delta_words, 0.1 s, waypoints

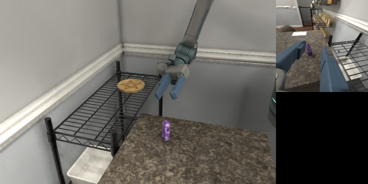R 68 408 786, -49 37 -79, -77 24 59, 48. Camera 526, -1 45 89, 100 3 0

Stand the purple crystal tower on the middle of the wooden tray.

R right 2 down 2 near 29 tipaway 7 ccw 6 tipleft 2
